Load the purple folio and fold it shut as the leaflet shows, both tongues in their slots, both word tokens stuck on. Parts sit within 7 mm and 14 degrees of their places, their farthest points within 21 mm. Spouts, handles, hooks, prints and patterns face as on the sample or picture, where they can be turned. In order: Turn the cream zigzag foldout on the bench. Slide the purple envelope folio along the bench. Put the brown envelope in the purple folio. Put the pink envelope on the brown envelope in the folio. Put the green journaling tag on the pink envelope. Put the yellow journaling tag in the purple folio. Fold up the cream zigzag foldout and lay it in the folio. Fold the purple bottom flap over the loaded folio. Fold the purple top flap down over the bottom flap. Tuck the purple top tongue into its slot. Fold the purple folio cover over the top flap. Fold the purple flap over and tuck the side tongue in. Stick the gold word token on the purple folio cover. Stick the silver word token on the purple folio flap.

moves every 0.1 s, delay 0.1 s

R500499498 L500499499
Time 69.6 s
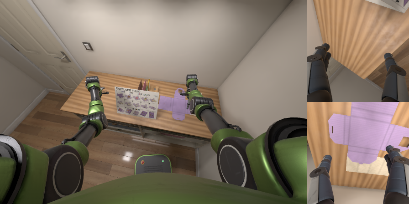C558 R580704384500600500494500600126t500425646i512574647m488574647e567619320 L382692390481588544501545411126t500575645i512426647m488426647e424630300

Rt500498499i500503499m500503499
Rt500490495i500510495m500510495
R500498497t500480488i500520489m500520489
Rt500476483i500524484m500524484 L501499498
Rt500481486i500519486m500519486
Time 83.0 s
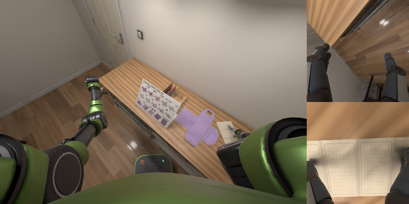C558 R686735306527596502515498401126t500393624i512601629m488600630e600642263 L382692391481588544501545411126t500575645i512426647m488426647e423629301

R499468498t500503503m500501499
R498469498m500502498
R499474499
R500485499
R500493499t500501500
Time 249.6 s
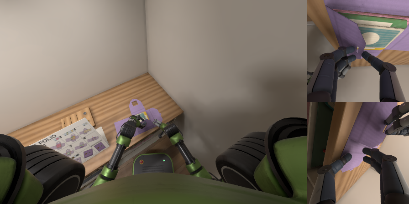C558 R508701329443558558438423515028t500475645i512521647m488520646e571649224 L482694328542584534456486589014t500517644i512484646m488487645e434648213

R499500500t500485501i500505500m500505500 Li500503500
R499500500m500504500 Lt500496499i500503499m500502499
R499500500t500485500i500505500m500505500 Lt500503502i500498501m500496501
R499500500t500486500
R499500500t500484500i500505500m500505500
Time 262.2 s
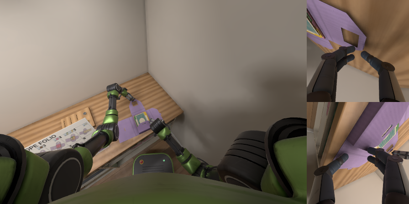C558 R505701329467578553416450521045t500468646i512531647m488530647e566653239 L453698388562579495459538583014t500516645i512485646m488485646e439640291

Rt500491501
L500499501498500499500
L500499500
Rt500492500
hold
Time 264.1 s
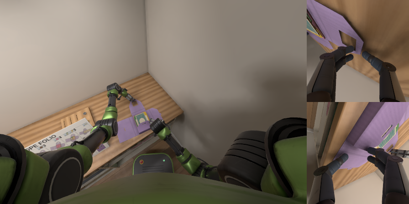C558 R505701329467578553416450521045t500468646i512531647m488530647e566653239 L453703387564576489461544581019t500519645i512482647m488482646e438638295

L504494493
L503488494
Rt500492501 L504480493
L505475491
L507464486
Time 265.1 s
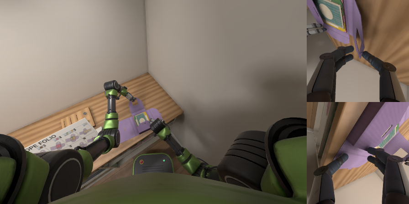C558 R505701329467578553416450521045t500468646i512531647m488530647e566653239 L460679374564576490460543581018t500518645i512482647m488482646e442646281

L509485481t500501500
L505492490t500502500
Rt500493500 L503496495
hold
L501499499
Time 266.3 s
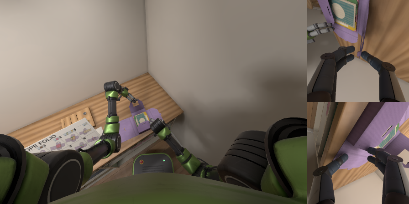C558 R505701329467578553416450521045t500468645i512531647m488530647e566653239 L464676369564576490461544581012t500515645i512486646m488486646e443647278

L501503503t500496500i500505500m500504500
Lt500496500i500505500m500504500
L500501502t500496500i500506500m500505500
Lt500496500i500505500m500504500
L500500500t500496500i500504500m500505500
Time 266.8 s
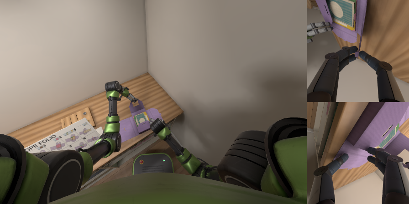C558 R505701329467578553416450521045t500468646i512531647m488530647e566653239 L464677370564576490461544581002t500511645i512492647m488490646e443647278

Lt500499500i500502499m500501500
Lt500493496i500507496m500505497
Rt500492501 Lt500486492i500512494m500511494
L501499498501500501500t500482490i500514493m500513493
L505498490506500503500t500484491
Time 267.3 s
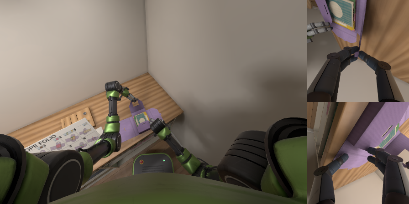C558 R505701329467578553416450521045t500468646i512531647m488530647e566653239 L464677371564576490461544581000t500508644i512495646m488494646e443647279

L509496482512500506500i500514493
L512495476517500508500
L512496475519500509500t500485492
L512498475520500509500
L511501476520500510500
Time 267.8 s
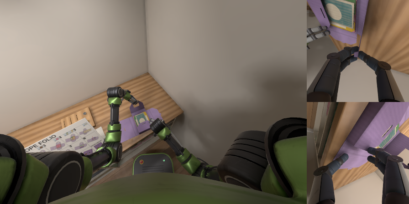C558 R505701329467578553416450521045t500468646i512531647m488530647e566653239 L467676364557582504457526587000t500507644i512495646m488493646e446651264

L511503476520500510500
L511504477520500509500
L511505478519500509500
L510504479517500508500
L509497480513500506500
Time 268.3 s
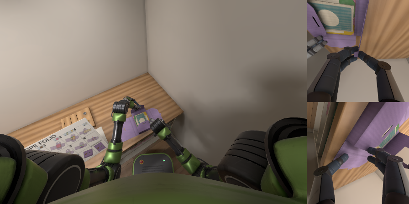C558 R505701329467578553416450521045t500468646i512531647m488530647e566653239 L472678354543585531456489589000t500507644i512495646m488493646e445654236

L509490481510500504500
L511490478512500505500
L513496474515500507500
L515503469515501507500
L515507469512501505500
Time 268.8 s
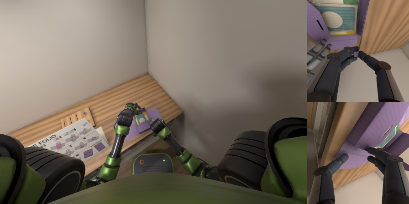C558 R505701329467578553416450521045t500468646i512531647m488530647e566653239 L477675345535580548458468585000t500507644i512495646m488493646e439651220

L511508478
L506506488503500501500t500489495i500510496m500510496
L502505496t500496499i500503499m500504499
L501504497499500500500t500501500i500499500m500499500
L502505496497500499500t500502500i500498500m500498500
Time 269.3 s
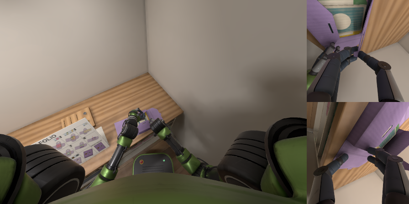C558 R505701329467578553416450521045t500468646i512531647m488530647e566653239 L480678338533577555460459582000t500508644i512495646m488492647e434649215

L503505494495500498500t500499499i500500499m500501499
L504507493491500496500t500500499i500500499m500501499
L504507492487500494500t500506500i500493500m500496499
Rt500492500 L503506493484500492500t500509501i500491501m500493500
L503504494481500491500t500510501i500492501m500493500
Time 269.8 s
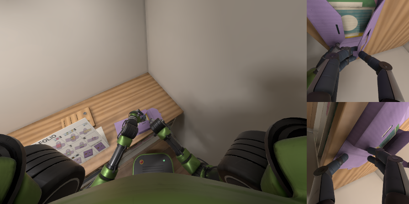C558 R505701330467578553416450521045t500468646i512531647m488530647e566653240 L481681335537581545458472586005t500512644i512491646m488489646e435649216

L503503496480500490500t500504501i500495501m500496501
L503502496479500490500t500500501m500499500
L502503496479500490500
Rt500493502 L502504496479500490500t500497500i500502500m500503500
L502506497478500490500t500497499i500503499
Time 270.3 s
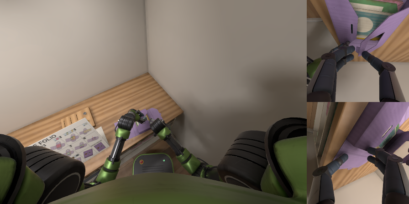C558 R505701329466578553416450521046t500468645i512531647m488530647e566653239 L483683332550584520456505590016t500518646i512485647m488484646e442652225

L501508498478501490500t500492497i500508498m500506498
L501511498479501490500t500498499i500502499m500501499
L501514497479500490500t500495499i500503499m500503499
L501516497481500491500t500494498i500504498m500504499
L500517499483500492500m500504499
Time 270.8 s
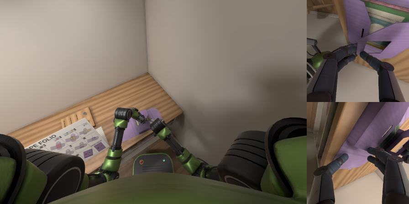C558 R505701329467578553416450521045t500468646i512531647m488530647e566653239 L483687331563578493460540582007t500512644i512489646m488488645e446654237

L499516503489500495500t500497499i500503499m500502500
Rt500492501 L497514506494500497500
L496511508t500501501m500499501
L496509507500500500500t500502501i500499501m500498501
L498505505i500498501
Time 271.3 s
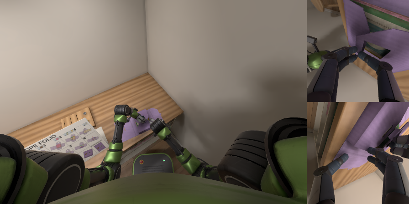C558 R505701329467578553416450521045t500468645i512531647m488530647e566653239 L483693332568572483463553576001t500509643i512491645m488491645e446654243

Lt500505501i500496501m500497501
Lt500504502i500497501m500497501
hold
L500500499t500501501
hold
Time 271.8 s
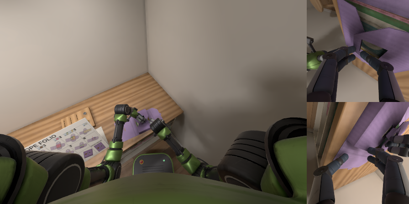C558 R505701329467578553416450521045t500468645i512531647m488530647e566653239 L482695333567572483463553576010t500514646i512487647m488487647e446654244

hold
hold
L502500496502500501500
L503499493504500502500
L504500491506500503500
L504499491507500504500
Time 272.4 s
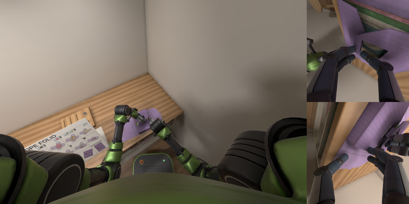C558 R505701329467578553416450521045t500468645i512531647m488530647e566653239 L483695332567573484462551577010t500514646i512487647m488487647e446654242

L504500491508500504500
L504500492508500504500
L503500494
L502500497503500501500
hold
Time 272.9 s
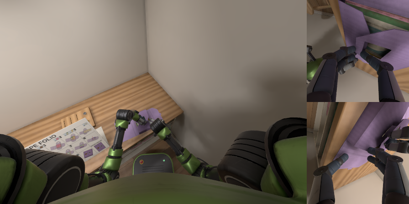C558 R505701329467578553416450521045t500468645i512531647m488530647e566653239 L484695329562578493460540582010t500514646i512487647m488487647e445653234

hold
hold
L499500502
L498500504
L498500505
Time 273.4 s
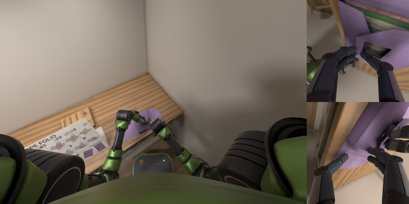C558 R505701329467578553416450521045t500468645i512531647m488530647e566653239 L484695330562578493460539583010t500514646i512487647m488487647e445653234

L498500506
L498500506499500500500
L498500505
L498500503
hold
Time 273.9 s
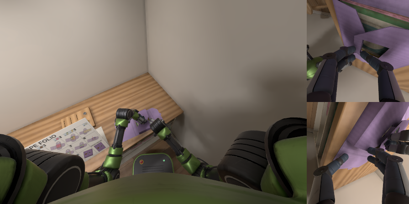C558 R505701329467578553416450521045t500468645i512531647m488530647e566653239 L483695332562578493460540582010t500514646i512487647m488487647e446654236

hold
hold
hold
L501499499506500503500
L502498497512500506500
L503497495517500508500
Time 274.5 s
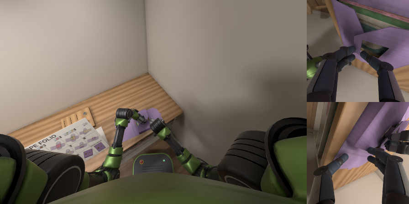C558 R505701329467578553416450521045t500468645i512531647m488530647e566653239 L483695332561579495459536584010t500514646i512487647m488487647e445653234

L502497494518500509500
L502497494518500509500
L502497495517500508500
L501498498514500506500
L500498501509500503500
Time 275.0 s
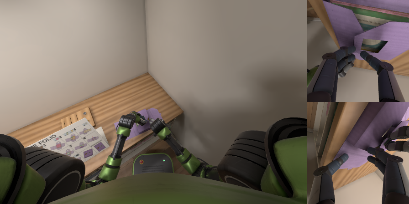C558 R505701330467578553416450521045t500468645i512531647m488530647e566653239 L483694331550585517456508590010t500514646i512487647m488487647e440651222

L499499503505500502500
Rt500492501 L499500503503500501500
L499500502502500501500
hold
hold
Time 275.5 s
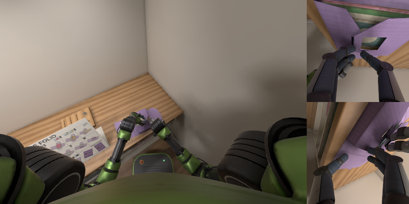C558 R505701329467578553416450521045t500468645i512531647m488530647e566653239 L483694332548585523456500590010t500514646i512487647m488487647e440651221

L500500500
hold
hold
hold
hold
L500500500
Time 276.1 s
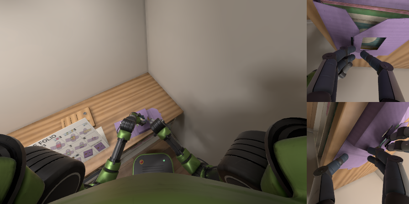C558 R505701329467578553416450521045t500468645i512531647m488530647e566653239 L483694332548585523456500590010t500514646i512487647m488487647e440651221

hold
hold
hold
hold
L500501500
L501503500
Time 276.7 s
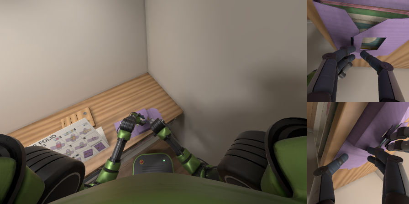C558 R505701329467578553416450521045t500468645i512531647m488530647e566653239 L483694332548585523456500590010t500514646i512487647m488487647e440651221

L501504500
L501504500
L501502499
L501501498
L501501497499500499500
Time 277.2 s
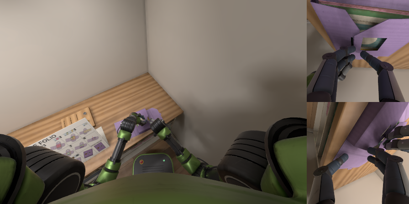C558 R505701329467578553416450521045t500468645i512531647m488530647e566653239 L483695332548585523456500590010t500514646i512487647m488487647e440651221

L501500497
hold
L501500499499500500500
hold
hold
